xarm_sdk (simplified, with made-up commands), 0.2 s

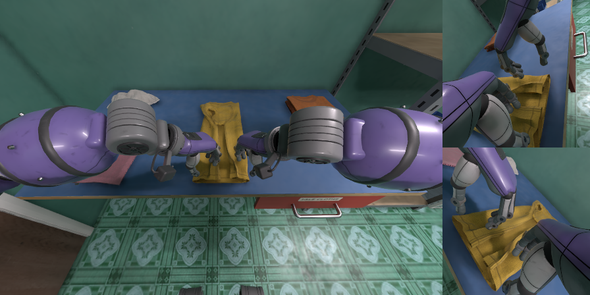R 437 -72 835, 1 0 -100, 89 46 1, 44, tips 15 18 125, 21 76 125, 4 76 125, -13 77 121. L 430 44 833, 1 -2 -100, -65 76 -2, 43, tips 15 -18 124, 21 -76 125, 4 -76 125, -13 -76 122. Base. Head 0 49. Camera 197 0 1180, 66 0 -75, 0 -100 0
right.set_servo_cartesian([437.0, -72.0, 834.8, 179.6, -0.1, 117.7])
right.set_gripper_position(388)
right.move_thumb(14.6, 17.5, 124.5)
right.move_index(20.9, 76.3, 125.4)
right.move_middle(3.7, 76.4, 125.5)
right.move_ring(-12.8, 76.7, 121.4)
left.set_servo_cartesian([430.4, 44.1, 833.0, -178.7, -0.5, -139.6])
left.set_gripper_position(380)
left.move_thumb(14.7, -18.0, 124.3)
left.move_index(21.2, -75.8, 125.3)
left.move_middle(3.9, -76.0, 125.4)
left.move_ring(-12.9, -76.1, 122.1)
base.move(0.0, 0.0, 0.0)
head.move(-0.1, 48.6)

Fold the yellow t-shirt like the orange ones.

right.set_servo_cartesian([434.1, -68.0, 829.6, 179.8, -0.2, 117.0])
right.set_gripper_position(391)
right.move_thumb(14.8, 18.0, 124.5)
right.move_index(20.8, 76.4, 125.4)
right.move_middle(3.7, 76.5, 125.4)
right.move_ring(-12.7, 76.0, 121.4)
left.set_servo_cartesian([429.8, 48.8, 831.6, -179.6, 0.0, -132.7])
left.set_gripper_position(386)
left.move_thumb(14.8, -18.3, 124.4)
left.move_index(21.2, -76.2, 125.3)
left.move_middle(4.0, -75.2, 125.3)
left.move_ring(-12.9, -76.2, 122.1)
base.move(-0.1, 0.0, 0.0)
